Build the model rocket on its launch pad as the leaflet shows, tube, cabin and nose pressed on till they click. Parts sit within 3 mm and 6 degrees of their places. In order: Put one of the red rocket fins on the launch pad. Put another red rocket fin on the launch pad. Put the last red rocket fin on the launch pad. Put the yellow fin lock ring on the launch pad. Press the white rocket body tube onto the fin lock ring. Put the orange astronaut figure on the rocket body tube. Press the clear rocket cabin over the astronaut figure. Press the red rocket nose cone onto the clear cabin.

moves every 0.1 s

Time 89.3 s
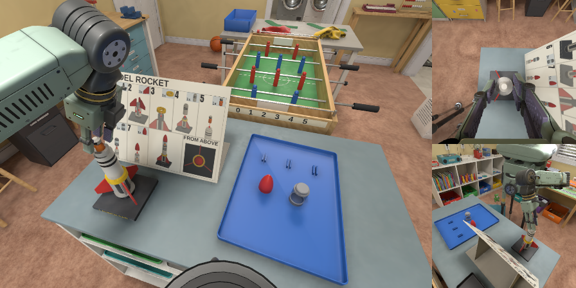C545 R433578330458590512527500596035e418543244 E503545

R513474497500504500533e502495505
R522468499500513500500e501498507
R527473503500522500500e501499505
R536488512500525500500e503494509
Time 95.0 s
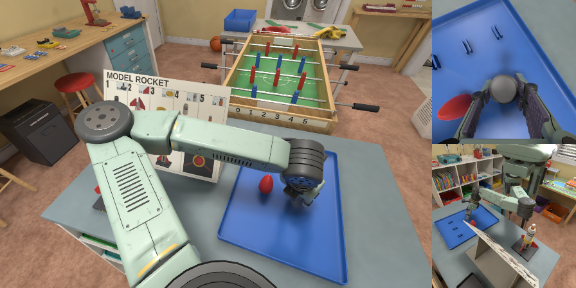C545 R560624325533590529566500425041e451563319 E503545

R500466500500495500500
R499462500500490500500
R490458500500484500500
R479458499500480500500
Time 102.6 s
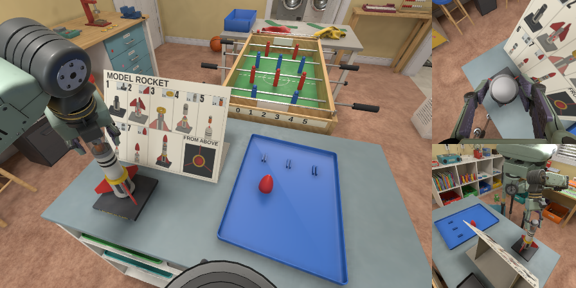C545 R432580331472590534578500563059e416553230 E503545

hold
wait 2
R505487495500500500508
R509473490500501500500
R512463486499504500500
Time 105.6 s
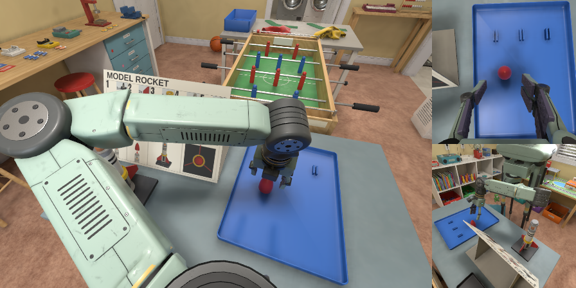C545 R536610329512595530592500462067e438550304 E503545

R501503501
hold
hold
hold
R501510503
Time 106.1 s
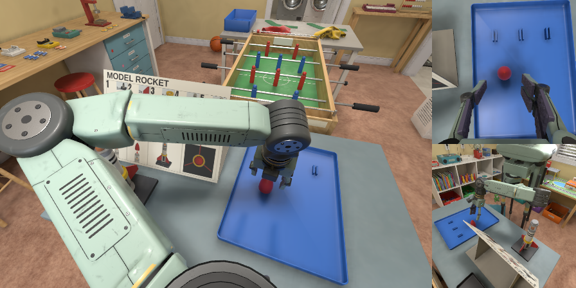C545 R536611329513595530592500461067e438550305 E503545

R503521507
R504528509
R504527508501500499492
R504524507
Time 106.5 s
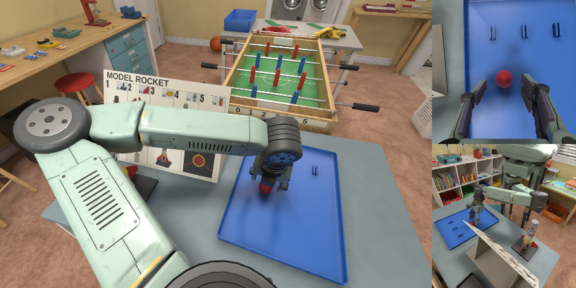C545 R538622333513594530592500461065e440555308 E503545

R503520506
R502517506
R501514505
R501508502
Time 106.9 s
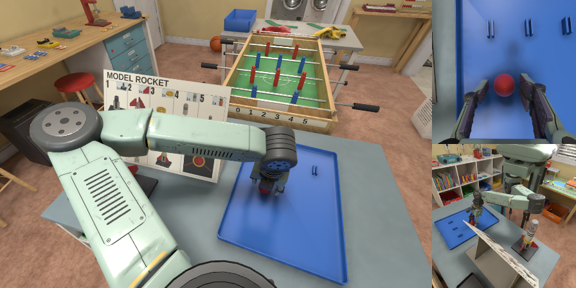C545 R539629335513594530592500461059e441558311 E503545

hold
hold
R500500500500500500470
hold
hold
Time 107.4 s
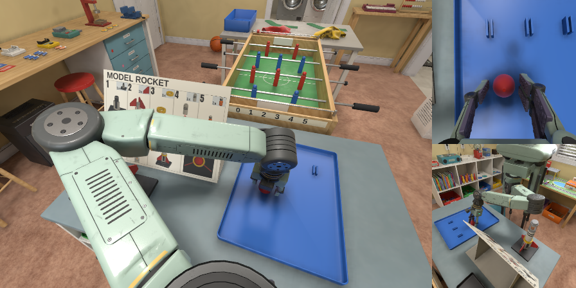C545 R539629335513594530592500461056e441559311 E503545

hold
hold
hold
hold
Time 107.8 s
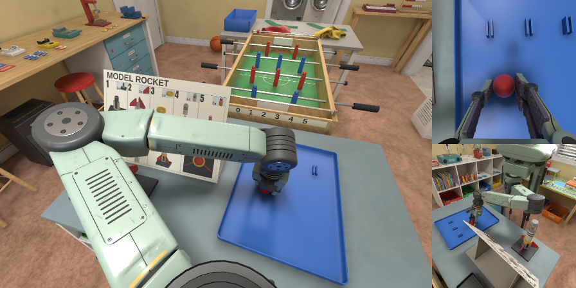C545 R539629335513594530592500461042e441559311 E503545

hold
hold
hold
R500488500
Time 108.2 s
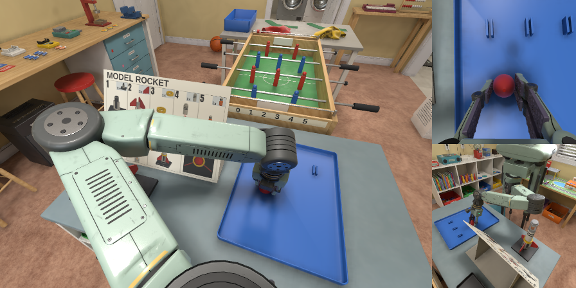C545 R539629335513594530592500461041e441559311 E503545

R499476500500499500500
R499468501500496500500
R499463501500492500500
R493460499500488500500
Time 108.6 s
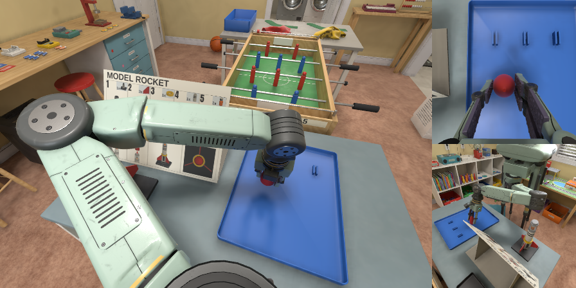C545 R538617335512594531594499466041e441552309 E503545

R484457497500486500500
R471461494500486500500
R462469492499486501500
R455474492499487501500
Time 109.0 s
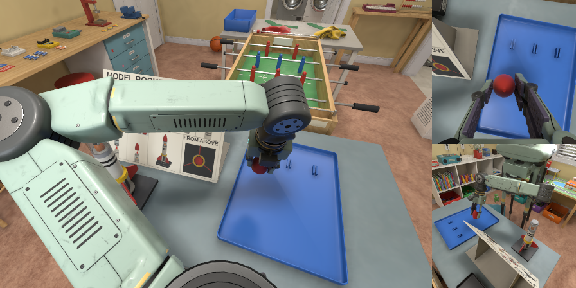C545 R527600333505594533599499486041e435545298 E503545

R453477491499487500500
R453479491500487500500
R453479491500486501500e477505459
R453478491499486501500
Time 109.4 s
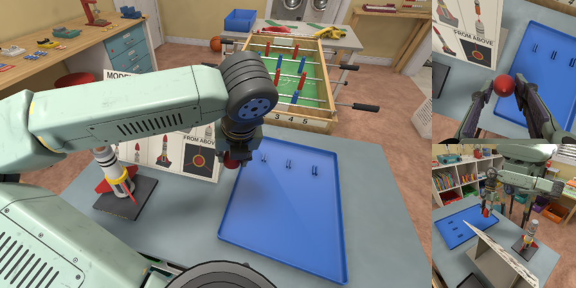C545 R508590329499594533600499506041e424546279 E503545

R453478491499487501500
R452478491500487501500
R453479491500486500500
R452478491499486500500
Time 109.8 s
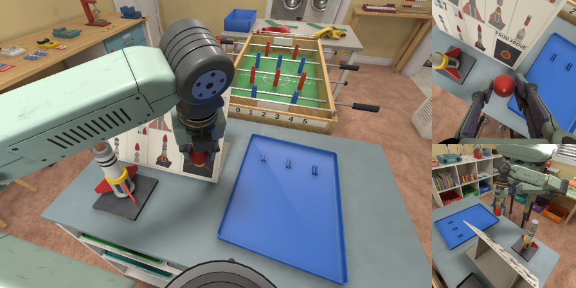C545 R488581325493594532597499525041e417548262 E503545

R452478491499486501500e497491452
R453478492500487501500e501488453
R453478491500487501500
R453478491500487500500e505493463
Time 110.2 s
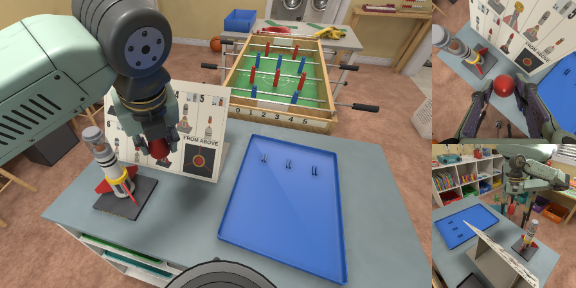C545 R468571321487595529590499543041e416547243 E503545

R454478491500487501500e509487461
R458480491500488501500e509489471
R462482492499489501500
R470486495499491500500
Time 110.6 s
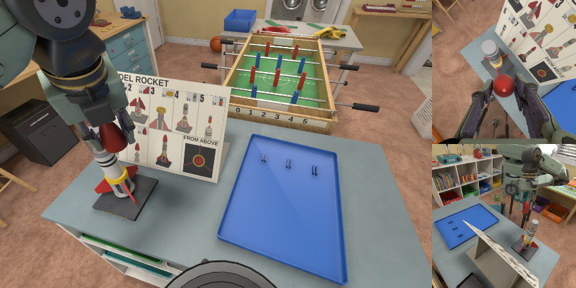C545 R450563317482595526581499558041e419543230 E503545

R479490496500493501500
R489495498
R496498499
hold
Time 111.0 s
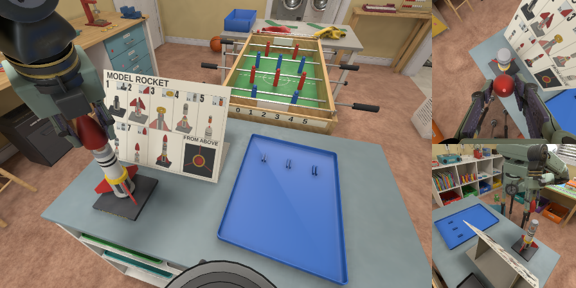C545 R444560316480595525577500563041e420542228 E503545

hold
hold
R491501511
R482503521501500500500
R477505527
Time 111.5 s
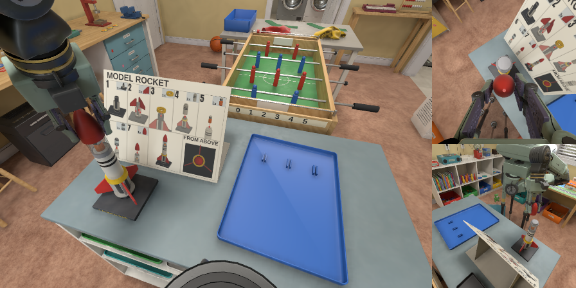C545 R439561322480595525577500563041e420542231 E503545

R478505528
R484505521501500501500
R490506513
R495506505
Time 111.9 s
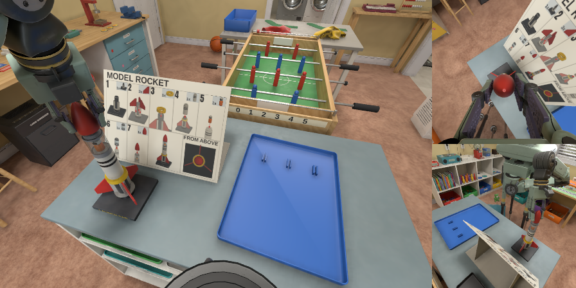C545 R433563330479594526577500563041e418543236 E503545

R498505501
R500506500
R501506500
R500504500
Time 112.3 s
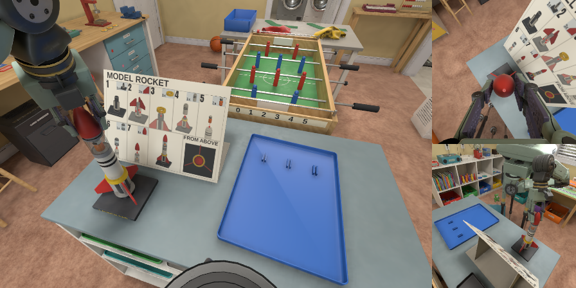C545 R433566330479594526577500563041e418545236 E503545

hold
R500500500
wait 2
R500504500
R500509500
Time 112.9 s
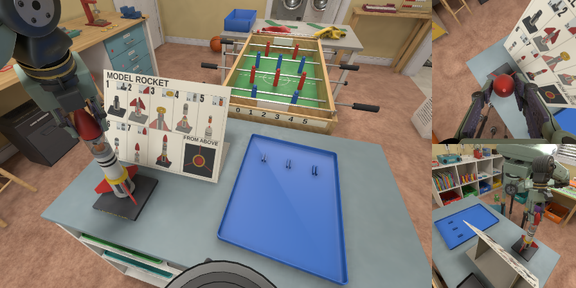C545 R432567330479594526577500563041e418545236 E503545

R500512500
R500515500
R500516500
hold
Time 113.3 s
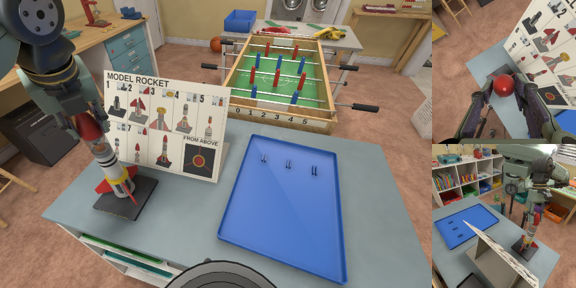C545 R433568330478593528577499564042e417546235 E503545

hold
hold
R499510500
R499507500
R500503500
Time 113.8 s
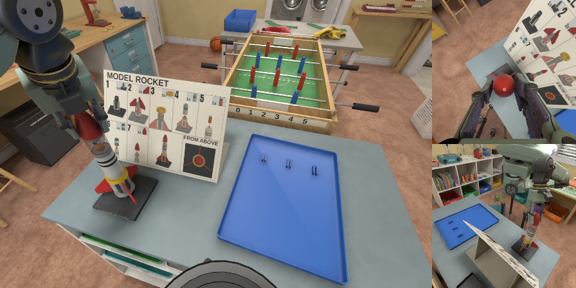C545 R433567330479594527577499564041e417546235 E503545

R500499500
hold
hold
hold
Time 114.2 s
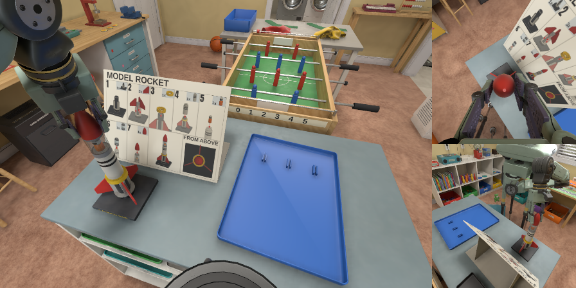C545 R433567330479594526577499563041e417546235 E503545

R500499500500500500517
hold
hold
hold
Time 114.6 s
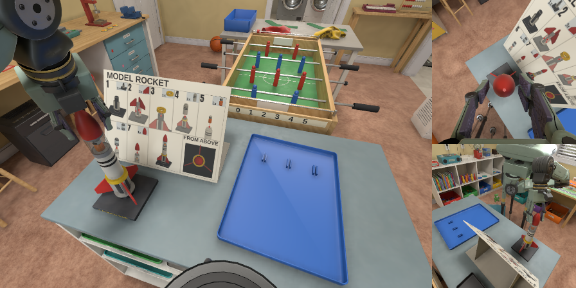C545 R433567330479594526577499563059e417546235 E503545

hold
hold
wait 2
R501487498
R503472496501500502531
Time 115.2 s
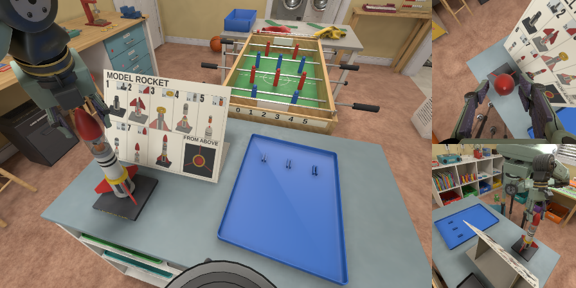C545 R433565329479594526577499563059e418545235 E503545

R506461493503500504500e506485500
R508456491505500505500e504490502
R508458490506500505500e500498507
R508462490507500505500e500499507
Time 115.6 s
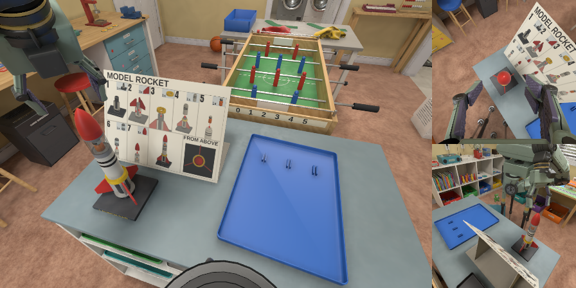C545 R436545325473590534577500563086e420540237 E503545

R506469492506500505500e500499507
R505478494504500504500e501497504
R503488497e501497502
hold
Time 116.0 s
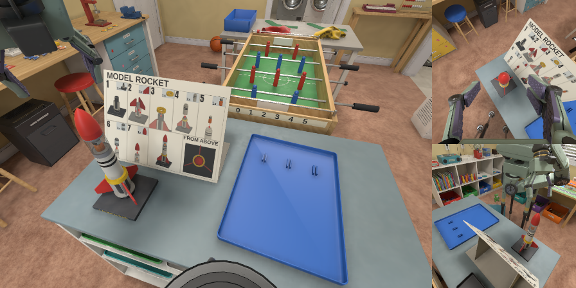C545 R438537323469587539578500563090e420540238 E503545

hold
hold
hold
hold
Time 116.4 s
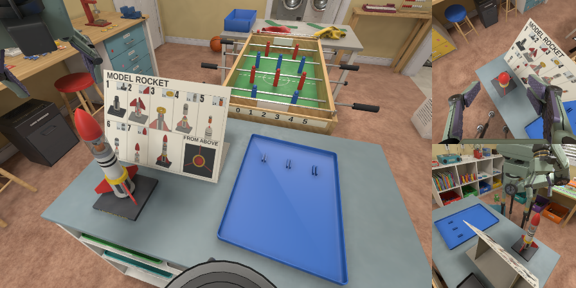C545 R438537323469587538578500563090e420539239 E503545

hold
hold
hold
hold
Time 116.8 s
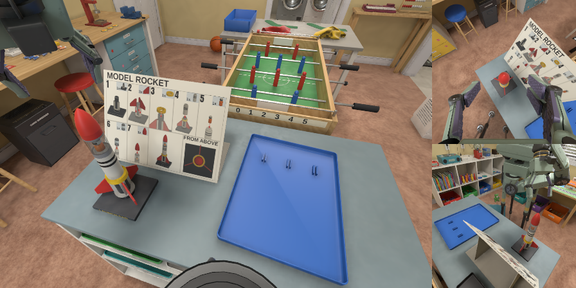C545 R438537323469587538578500563090e420539238 E503545

done
